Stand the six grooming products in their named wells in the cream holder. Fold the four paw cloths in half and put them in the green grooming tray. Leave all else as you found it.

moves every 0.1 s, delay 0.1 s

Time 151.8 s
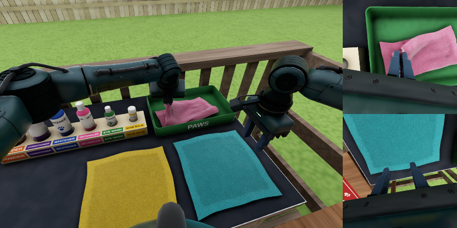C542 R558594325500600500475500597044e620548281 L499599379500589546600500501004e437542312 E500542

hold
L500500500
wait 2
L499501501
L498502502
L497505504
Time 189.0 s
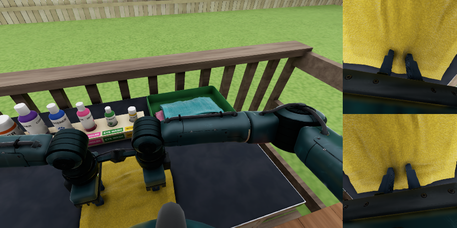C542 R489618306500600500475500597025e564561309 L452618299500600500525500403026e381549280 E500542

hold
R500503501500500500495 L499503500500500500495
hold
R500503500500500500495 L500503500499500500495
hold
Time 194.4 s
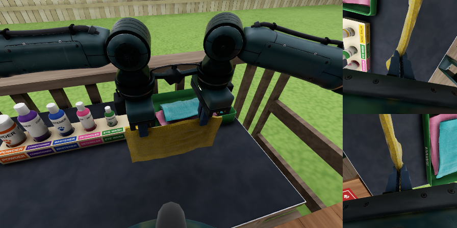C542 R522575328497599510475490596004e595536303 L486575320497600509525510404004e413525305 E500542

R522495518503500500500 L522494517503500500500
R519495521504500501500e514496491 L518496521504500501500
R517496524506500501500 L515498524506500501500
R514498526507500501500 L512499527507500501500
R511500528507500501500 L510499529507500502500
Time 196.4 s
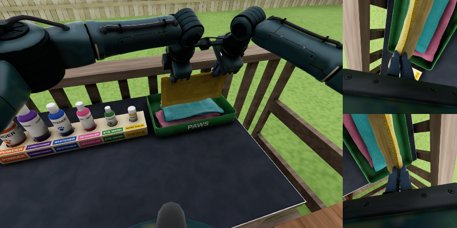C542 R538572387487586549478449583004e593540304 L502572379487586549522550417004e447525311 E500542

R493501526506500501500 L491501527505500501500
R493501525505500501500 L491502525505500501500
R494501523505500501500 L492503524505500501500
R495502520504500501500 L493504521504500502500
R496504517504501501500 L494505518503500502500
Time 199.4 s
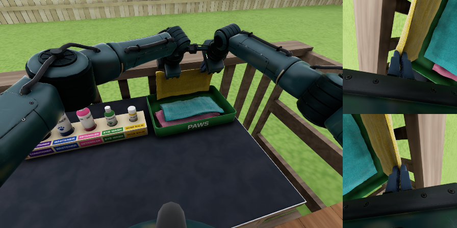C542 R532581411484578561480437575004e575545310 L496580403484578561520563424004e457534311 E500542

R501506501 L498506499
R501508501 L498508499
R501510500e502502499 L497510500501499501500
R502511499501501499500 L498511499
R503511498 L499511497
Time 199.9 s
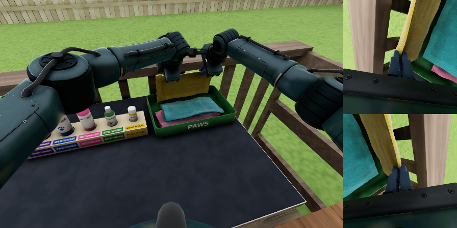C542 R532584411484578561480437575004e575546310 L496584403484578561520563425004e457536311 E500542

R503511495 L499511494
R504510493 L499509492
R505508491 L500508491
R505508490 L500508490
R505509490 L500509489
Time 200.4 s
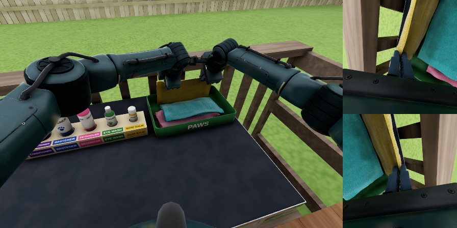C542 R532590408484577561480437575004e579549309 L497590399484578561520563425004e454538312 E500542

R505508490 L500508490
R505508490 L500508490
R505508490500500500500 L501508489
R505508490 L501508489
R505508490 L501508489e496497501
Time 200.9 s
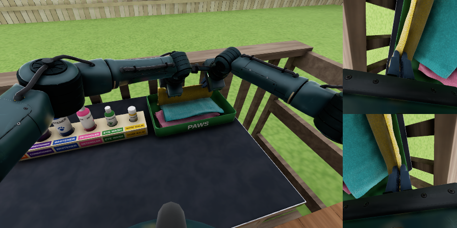C542 R534594402484578561480437575004e585552306 L498594394484577561520563425004e450538312 E500542

R505508490 L500508489e497497501
R505508489 L500508490e497500501
R505508489 L501509490e496502500
R505508490 L501508489e496502500
R505508490 L501507489e496500500
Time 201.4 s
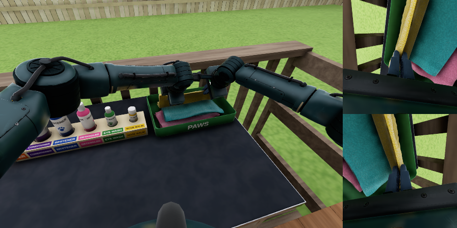C542 R536599396484577561480437575004e591555303 L500598388484577561520563425004e448538312 E500542

R505508490 L500507489
R505507490 L501507489
R505507489 L501508489
R505507489 L500507489
R505507490 L500507490
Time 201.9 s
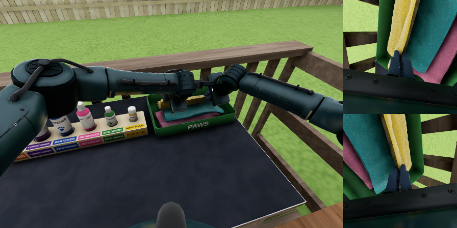C542 R537602390484577561480437575004e596556300 L501602382484577561520563425004e447539312 E500542

R505506492 L500506491
R504504492e507498496 L500505491
R504503493 L500503492
R504502495 L499503494
R503502496 L499502496
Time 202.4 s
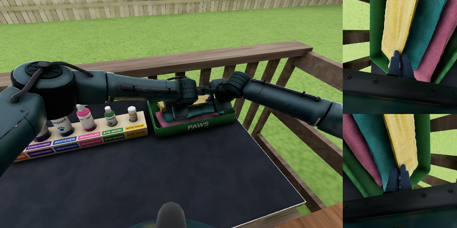C542 R538605386484577561480437575004e599557298 L502605378484577561520563425004e446540312 E500542

R503502498 L499502497
R503501499
hold
hold
R503500499 L499499498
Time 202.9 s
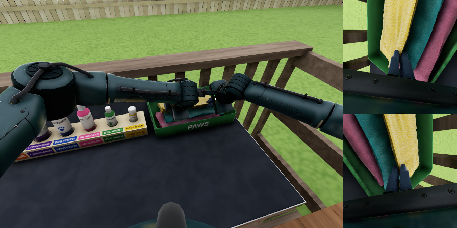C542 R539606384484577561480437575004e600557297 L503605376484578561520563425004e446540312 E500542

R504500497 L499499496
R505500496 L499499496500499500500
R505500496 L499499496
hold
hold
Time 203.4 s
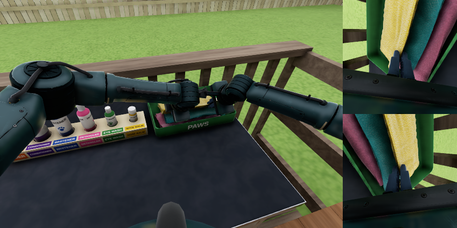C542 R539606383483577561480437575004e602557296 L503605375484578561520563425004e446540312 E500542

R503500500
R503500500500501499500
hold
R503500500500501500510 L497500500500499501510
R503499500500501500505 L497499500500499501505
R502498500500501499508 L499498499500500501509
R499497500
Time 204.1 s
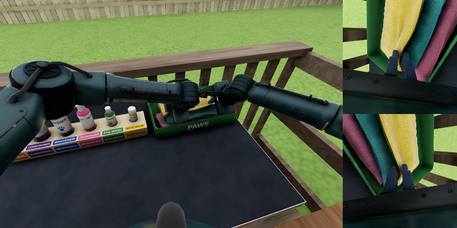C542 R540605383484578561481437575009e602557296 L502605375483578561520563425009e446540312 E500542

R499498499499500500513 L500498499500500500512
R500498499 L500497499
R501497500
R500498500 L500499500
L500499500
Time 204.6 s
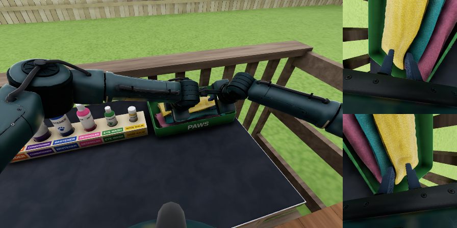C542 R541604383485578561481438576026e602557296 L502604374483578561520563425026e446539312 E500542

hold
hold
R500497498 L501497498
R500493496 L502494496
R501489493 L503489493499500500500
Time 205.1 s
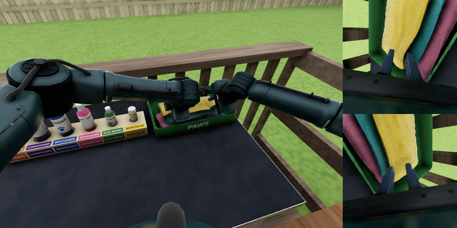C542 R540604382485578561481438576026e602556296 L503603374483578561520563425026e445539312 E500542

R502486490500499500503 L503486491499500500503
R502484489499499500500 L504484490498501499500
R502484489497500500505 L504484489497500499500e497487499
R502484489495500499500 L503484489495500499500
R502484488494500498500 L503485488494500499505
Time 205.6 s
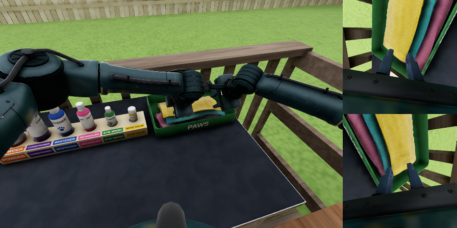C542 R541596377485579559480439577031e606553294 L505595369484580559520561423029e444534312 E500542

R502485488494500498500 L503485488494500498500
R503485489494500499504 L504485488494500498500
R503486489494500499500 L503485489494500498500
R503486489494500499500 L503486490494500499500
R502490492495500499500 L502490492495500499500
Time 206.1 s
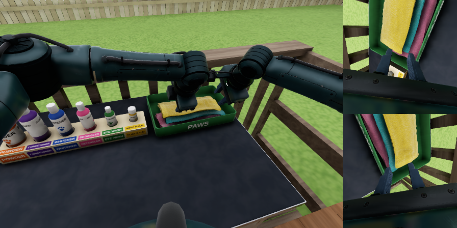C542 R543587371487586550478448583035e607548294 L506587363487586549522551417034e443529312 E500542

R502493495497500499500 L502494495497500499503
L500497498
hold
hold
hold
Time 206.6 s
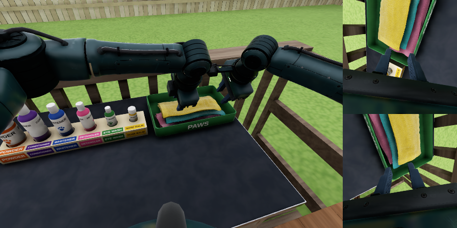C542 R544584368488588546477453585035e607546294 L507584360488589545522547414037e442528312 E500542

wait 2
R497500496499500500500 L498500497499500500500
R495500491498501500500 L495500493498501500500
R491499486496502499500 L491500488496502499500
R488499480494503499503e496493504 L488499483495502499500
R484500474493503499500 L484500479493503499500
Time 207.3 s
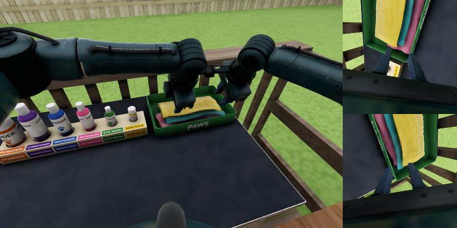C542 R541584363490590542479457588035e606545295 L504584356490590541521543412037e439528312 E500542

R482500470492504498500 L482500475492504499503e474497496
R481499468491504498500 L481500473491504499500e473497495
R480499467491504499500 L480499472491504498500e473499494
R480500467491504499500 L480499472491504498500
R480500468491504498503 L480500473491504499500
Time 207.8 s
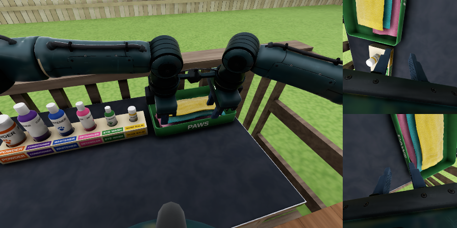C542 R531584346495596528485471594038e602543299 L494583342495596528515529405040e425526309 E500542

R478500470491504499500 L478500475491503499500
R476500472492504499500 L476501476492503499503
R473502475494503499500 L473502479494503499500
R470503477495502500500 L471503482495503500500
R468503479495502500500 L470503484496503500500
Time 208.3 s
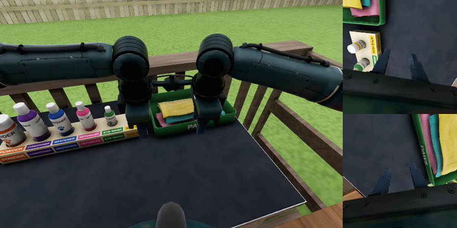C542 R518584331499599515491485598041e592543304 L481583329498599515510515402043e410528304 E500542

R468503481496503500500 L469503484496502500500
R468504481496503500500 L468504484496502500500e471501480
R468504480496503500500 L468504483496503500500
R469503480496502500500 L469503484496503500500
R469503481496502500500e470498506 L469503484495502500500
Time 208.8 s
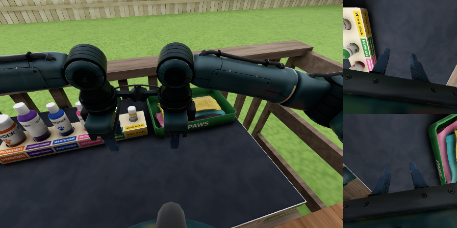C542 R501586320500600508496492600041e576544310 L463585320499600508504508400043e394530294 E500542

R471503482496502500500e472500504 L471503485496502500500
R473503483497502500500e473503502 L473503487497502500500
R477502486498502500500e478502501 L478503489497502500500
R482503489498502500500e482501501 L482503490497502500500
R487501492 L487502493
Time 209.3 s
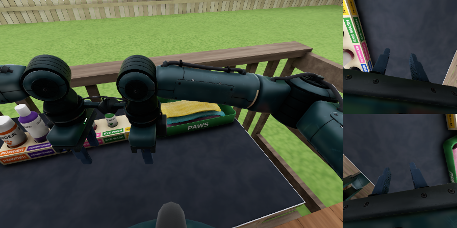C542 R486588311500600502500498600041e561546312 L449588313500600502501502400043e382533281 E500542

R491500495499500500500 L492500496
R496500498499500500500 L496499498499500501500
hold
hold
hold
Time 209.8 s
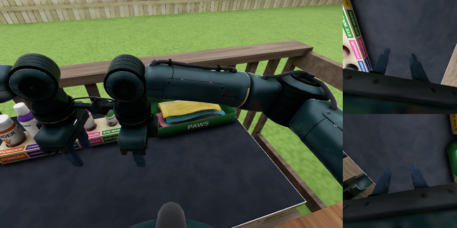C542 R483588309501600500500500600041e557545312 L446587311499600500500500400043e379533277 E500542

hold
B500501500
B499504501
B499507502
B498510504
B498513505
B497516505
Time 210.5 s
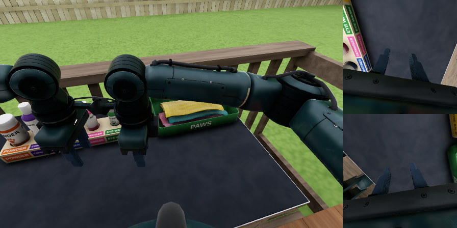C542 R483588309500600500500500600041e557545312 L446587311499600500500500400043e379533277 E500542

B497519505
B496521507
B496523508
B496525508
B495528509
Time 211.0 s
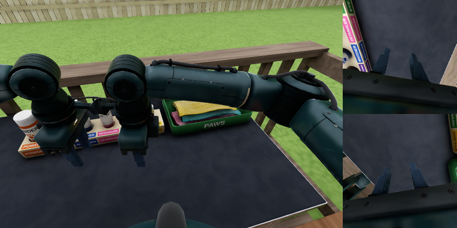C542 R483588309500600500500500600041e557545312 L446587311499600500500500400043e379533277 E500542

B494530510
B494532511
B494534511
B494535511
B494536512
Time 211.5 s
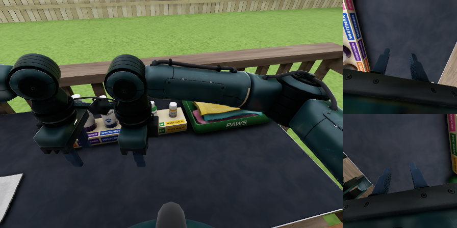C542 R483588309500600500500500600041e557545312 L446587311499600500500500400043e379533277 E500542

B494537512
B493538512
B493539513
B493539513
B493539513
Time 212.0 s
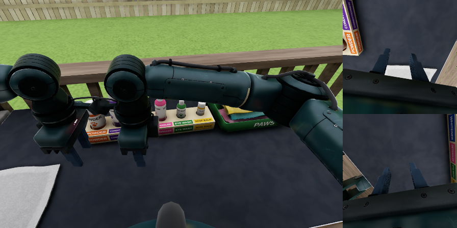C542 R483588309501600500500500600041e557545312 L446587311499600500500500400043e379533277 E500542

R500500500 B493539513
B493539513
B493538512
B493538512
B493537512
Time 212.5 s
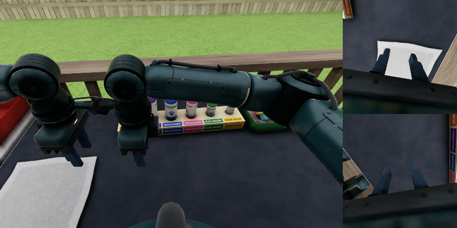C542 R483588309501600500500500600041e557545312 L446587311499600500500500400043e379533277 E500542

B494536512
B494534511
B494532511
B494531510
B495529509
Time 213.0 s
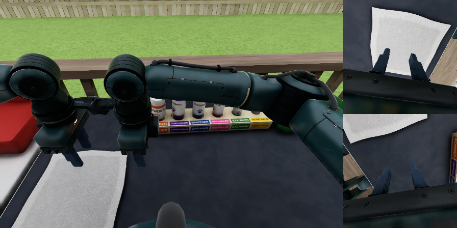C542 R483588309501600500500500600041e557545312 L446587311499600500500500400043e379533277 E500542

B495527509
B496525508
B496522507
B497520507
B497517506
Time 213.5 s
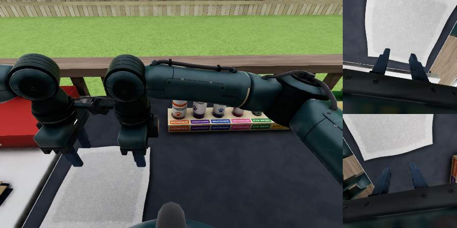C542 R483588309501600500500500600041e557545312 L446587311499600500500500400043e379533277 E500542

B497514505
B498511504
B499509503
B499506502
B499503501
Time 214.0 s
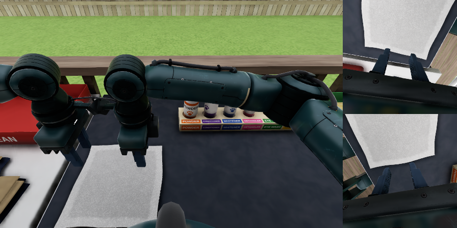C542 R483588309501600500500500600041e557545312 L446587311499600500500500400043e379533277 E500542

hold
hold
hold
hold
R499511500 L499511500
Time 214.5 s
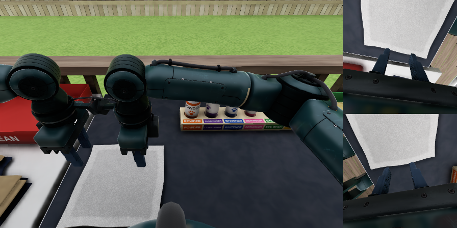C542 R483588309501600500500500600041e557545312 L446587311499600500500500400043e379533277 E500542

R499522500 L498522500
R498526500 L497526500
R498525500 L497525500
R498525499 L497525500500501499500
R498525500 L497525500
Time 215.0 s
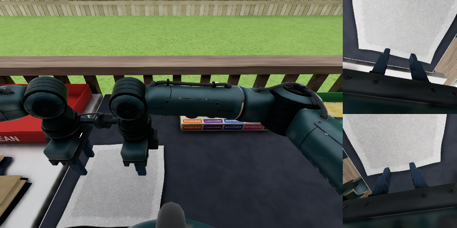C542 R482599309500600500500500600041e557550311 L445599311499600500500500400043e378537277 E500542

R499525500 L497526500
R499525500 L498526500
R500526500 L500525500
R500525500 L500524500
R500518500 L500517500e501502502
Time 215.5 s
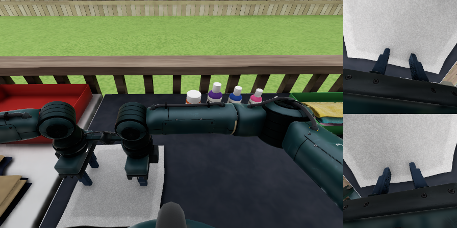C542 R482613309500600500500500600041e557558310 L444613311500600500499500400043e378543277 E500542

R500510500 L500510500e500500501
R500506499 L500506500
R500504500 L500505500
R500503500 L500503500500500500497
R500504500 L500503500500500500496
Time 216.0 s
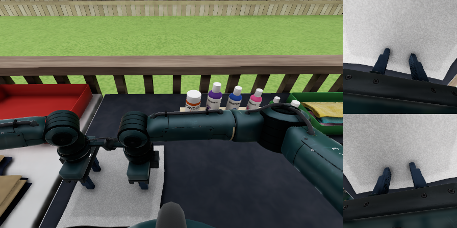C542 R482617309500600500500500600041e557561309 L443618312500600500499500400043e379544278 E500542

hold
hold
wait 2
R500503500500500500494 L500503500500500500496
hold
hold
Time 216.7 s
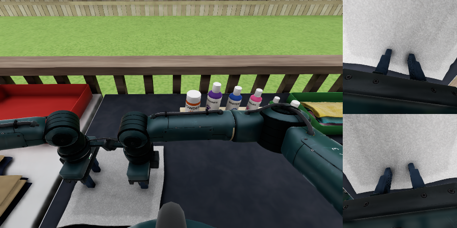C542 R481618309500600500500500600036e557561309 L443618312500600501499501400036e379544278 E500542

hold
R500503501500500500496 L500503500499500500496
hold
hold
hold
R500503501500501500495 L499503500500500500495
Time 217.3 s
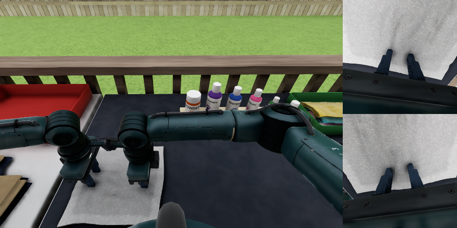C542 R481618309500600500500500600033e557561309 L444618312500600500499500400033e379544278 E500542

hold
R501503500500500500500
hold
R501503501500500500495 L499503499500500500495
hold
hold
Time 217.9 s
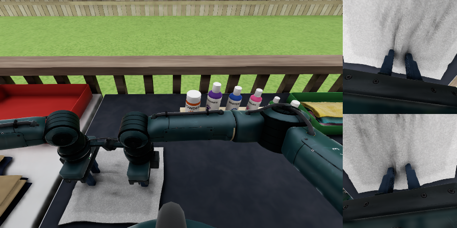C542 R481618309499600500501500600024e557561309 L444618312500600501499501400025e379544277 E500542

hold
R500503501500500499496 L500503500499500500496
hold
hold
hold
R500503500500500500495 L499503500500500500495
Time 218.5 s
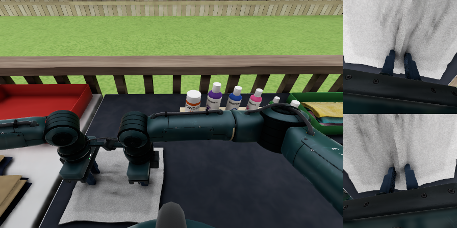C542 R481618309500600500500500600021e557561309 L444618312500600500499500400021e379544278 E500542

hold
hold
hold
R501503500500500500495 L499503500499500500495
hold
hold
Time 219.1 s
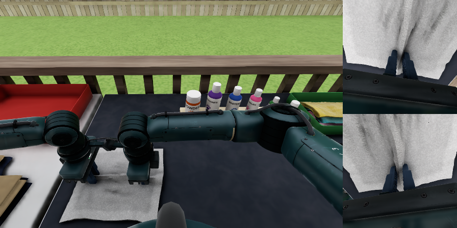C542 R481618309500600500500500600012e557561309 L444618312500600500499500400013e379544277 E500542

hold
R501503501500500499496 L499503500500499501497
L499503500500499501505
L499503499500500500500
L499503499500500500490
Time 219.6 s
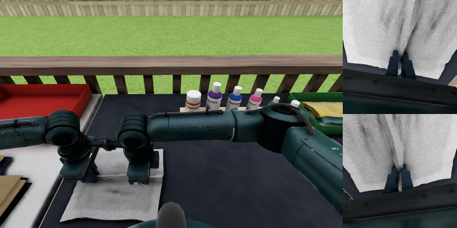C542 R481618309500600500500500600008e557561309 L444618312500600500499500400009e379544278 E500542

R501503500499500500497 L499503499499500500497
hold
hold
hold
R501503500500500499497 L500503500500500500504
hold
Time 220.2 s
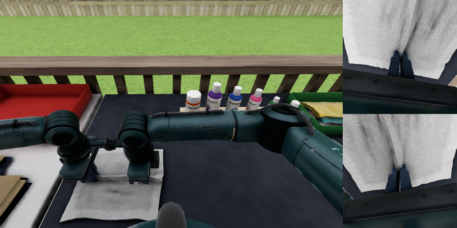C542 R481618309499600500500500600005e557561309 L444618312500600500499500400005e379544277 E500542

hold
R500503501500500500504
hold
hold
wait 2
R501500500 L500500499
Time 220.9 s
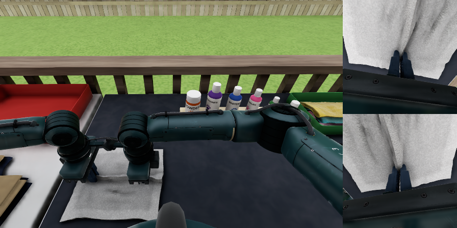C542 R481618309500600500500500600004e557561309 L444618312500600500499500400005e379544278 E500542

R501497500 L500496499
R500491501 L499491500
R500484500 L499485500
R500481499 L500481500
R500479500e500487503 L500479500
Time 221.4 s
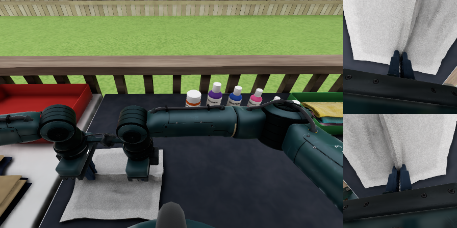C542 R482613309500600500500500600004e557559309 L443613312501600500499500400004e378543276 E500542

R500478501e499486503 L500478500
R500478500e499487503 L500478500
R500478500 L500479500
R499478500 L500479500
R499479499 L500478501500500501500
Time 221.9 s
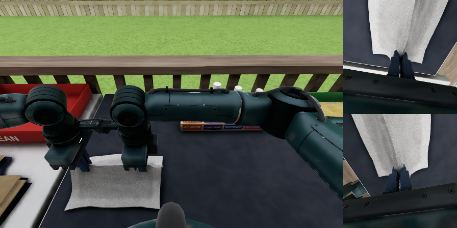C542 R482600309500600500500500600004e557552311 L444601311501600500499500400004e378539275 E500542

R500479500 L500479500
R500478500 L500479500
R499478500 L500478500
R500478500 L500478500e501489500
R500479500e499482501 L500479501
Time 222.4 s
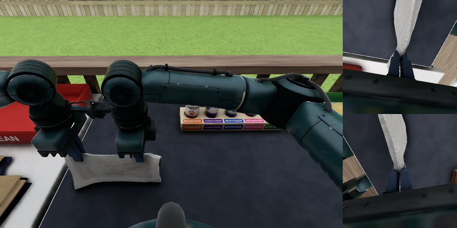C542 R481588309500600500500500600004e556546312 L444589311500600500499500400004e378535275 E500542

R500479500e501474502 L500479501
R499480500e500479501 L500480500
R500482500e500488500 L500483500e500497500
R500485500e500490500 L500485500e501494500
R500491500500501500500e500492500 L500491499e501497500
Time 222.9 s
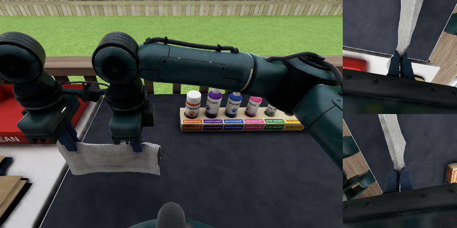C542 R481578309500600500500500600004e555537312 L444578312500600500499500400004e378530275 E500542

R500493500e502492500 L500494500
R500497500e502495500 L500497501
Re501498500
hold
hold
